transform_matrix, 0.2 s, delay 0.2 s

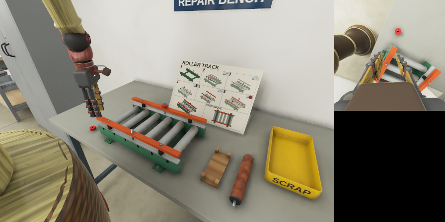R 350 374 149, 1 -1 -100, 73 69 0, 44. Camera 174 -271 498, 56 64 -52, 74 -67 -3
matrix: -0.688 0.725 0.008 0.350 0.725 0.688 -0.009 0.374 -0.012 0.000 -1.000 0.149; gripper: 0.044

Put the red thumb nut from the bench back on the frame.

matrix: -0.837 0.546 0.004 0.327 0.546 0.837 0.000 0.454 -0.003 0.002 -1.000 0.122
